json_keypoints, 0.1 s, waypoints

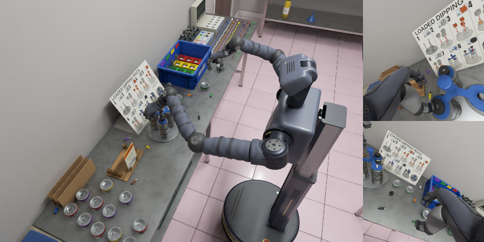R 520 -331 312, 1 9 -100, 100 -10 0, 42, tips 15 18 125, 24 75 126, 6 75 125, -10 40 66, -22 39 60. L 732 74 201, 0 0 -100, -94 -33 0, 52, tips 16 -9 125, 24 -76 126, 7 -76 126, -10 -40 66, -21 -40 59. Base. Camera 115 940 1305, 31 -60 -74, -91 -42 -4
{"right": {"points": [518.8, -342.4, 431.6, 488.8, -328.1, 312.3, 550.5, -333.9, 312.1], "thumb": [15.1, 18.4, 124.6], "index": [23.9, 75.2, 125.6], "middle": [6.3, 75.4, 125.1], "ring": [-10.1, 40.1, 66.2], "little": [-21.6, 38.6, 59.8]}, "left": {"points": [731.9, 74.0, 320.5, 697.9, 61.8, 200.6, 765.5, 85.7, 200.4], "thumb": [16.5, -9.0, 124.9], "index": [24.3, -75.7, 125.8], "middle": [6.7, -75.7, 125.6], "ring": [-9.9, -40.2, 65.7], "little": [-21.2, -39.6, 59.1]}, "base": [0.0, 0.0, 0.000]}

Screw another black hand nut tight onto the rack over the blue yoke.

{"right": {"points": [519.5, -341.1, 431.6, 489.4, -327.2, 312.2, 551.2, -333.0, 312.0], "thumb": [14.9, 17.7, 124.5], "index": [23.9, 75.9, 125.6], "middle": [6.3, 75.5, 125.0], "ring": [-10.1, 41.1, 65.5], "little": [-21.4, 38.6, 59.9]}, "left": {"points": [732.2, 75.1, 320.0, 702.3, 64.0, 200.1, 761.8, 85.2, 199.9], "thumb": [15.5, -18.0, 124.9], "index": [24.3, -75.8, 125.8], "middle": [6.7, -75.9, 125.7], "ring": [-9.9, -40.1, 65.5], "little": [-21.7, -39.6, 58.5]}, "base": [0.1, 0.0, 0.001]}
